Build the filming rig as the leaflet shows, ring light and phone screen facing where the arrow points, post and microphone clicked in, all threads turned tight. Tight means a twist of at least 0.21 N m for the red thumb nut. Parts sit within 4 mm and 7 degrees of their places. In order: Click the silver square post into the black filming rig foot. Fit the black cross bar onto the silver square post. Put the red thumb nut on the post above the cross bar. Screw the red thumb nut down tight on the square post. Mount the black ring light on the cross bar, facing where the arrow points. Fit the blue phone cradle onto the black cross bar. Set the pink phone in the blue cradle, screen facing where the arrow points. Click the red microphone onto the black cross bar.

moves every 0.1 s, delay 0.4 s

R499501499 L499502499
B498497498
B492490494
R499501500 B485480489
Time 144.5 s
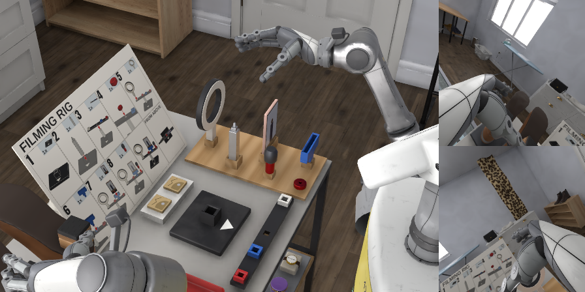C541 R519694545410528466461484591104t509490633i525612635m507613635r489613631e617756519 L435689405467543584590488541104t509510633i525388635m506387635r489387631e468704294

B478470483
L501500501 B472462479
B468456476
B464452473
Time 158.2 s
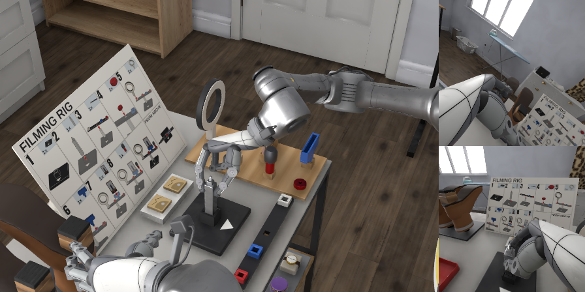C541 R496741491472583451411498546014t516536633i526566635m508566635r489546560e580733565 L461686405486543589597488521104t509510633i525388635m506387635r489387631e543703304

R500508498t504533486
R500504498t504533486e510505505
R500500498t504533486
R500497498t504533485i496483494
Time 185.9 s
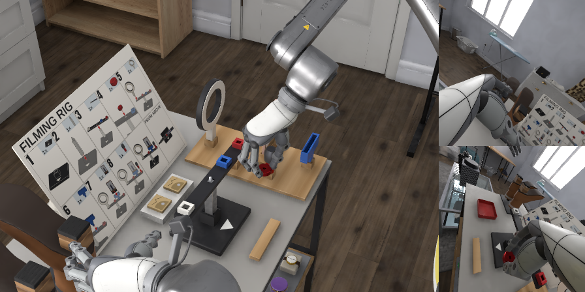C541 R520727493501600501408501461021t515531634i526567636m507569635r489547560e589638559 L460686406486543589597487522104t509510633i525388635m506387635r489387631e543703304

R475503499500499501500t501521494
R482508499500499501500t501521494
R489511500t501521494
R495511499t501521494e504509510
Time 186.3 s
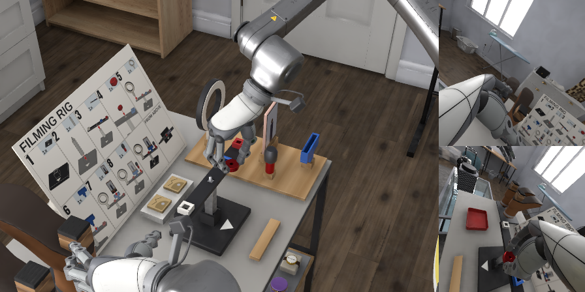C541 R503721489501600500409501459021t515531634i526568636m507569635r489547560e579643555 L460686406486543589597487522104t509510633i525388635m506387635r489387631e543703304

R499507499t501521494e507506510
Rt501521494e508506512
Rt501521494m500491496
Rt501521494
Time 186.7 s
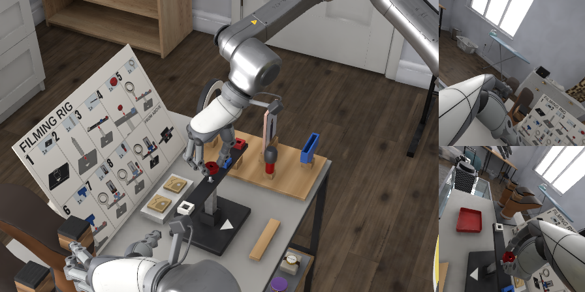C541 R496724490501600501410501457021t515531634i526567636m507569635r489547560e575647554 L460686406486543589597487522104t509510633i525388635m506387635r489387631e543703304

Rt501521493
Rt501521493
R501502499t501521493
R501504499500499500500t501521494
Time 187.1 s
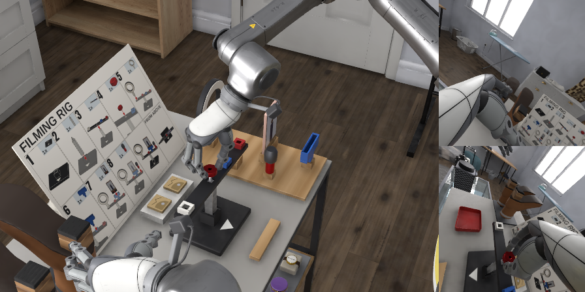C541 R496725490500600500410500457021t515531634i526567636m507568635r489547560e575647554 L460686406486543589597487521104t509510633i525388635m506387635r489387631e543703304

R501505499t501521494
R501505499t501521494
R501505498t501521493
R501505498t501521493
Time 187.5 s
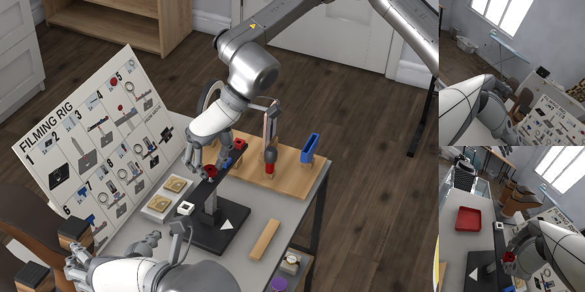C541 R496726490500600500410500457021t515531634i526567636m507568635r489547560e575647555 L460686406486543589597487521104t509510633i525388635m506387635r489387631e543703304

R501505498t501521494
R501505498t501521494
R501504498t501521494
R501503499t501521494
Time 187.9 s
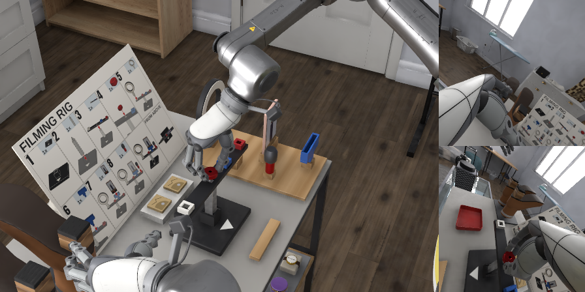C541 R496728490500600500410500457021t515530634i526567636m507568635r489547560e575648555 L460686406486543589597487521104t509510633i525388635m506387635r489387631e543703304

Rt501521494
Rt501521494
Rt501521494
R501501499t501521494
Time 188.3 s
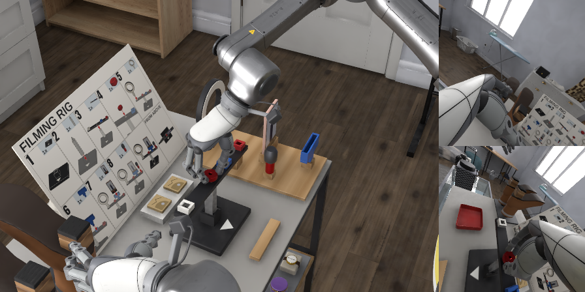C541 R496729490500600500410500457021t515531634i526567636m507568635r489547560e574649555 L461686406486543589597488521104t509510633i525388635m506387635r489387631e543703304

Rt501521494
Rt501521494
Rt501521494
R501500499t501521494
Rt501521494
Rt500521494
Rt500521494
R501501498500502500500t500515496i499491498m499494498
R501502498500511500500t500504499i500497499m500498499
R501503498500521500500t500499500i499500500m501500500
R501503498500532499500t500500499i499500500m500499500
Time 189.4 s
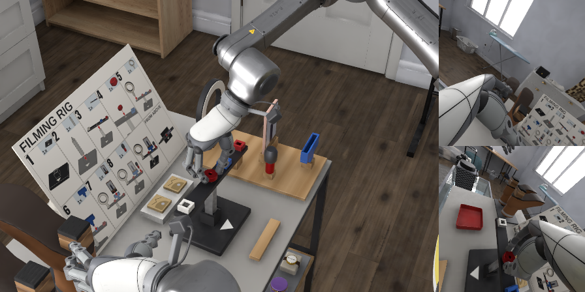C541 R496729490500600500410500457021t515531634i526568636m507569635r489547560e574649555 L460686406486543589597487521104t509510633i525388635m506387635r489387631e543703304

R501502498500540499500t500501500
R500501499501546500500e495469454
R500501499502551500500t500502500i500497499m499499499r500496511
R501500499502553500500t500503499i499495499m499497499
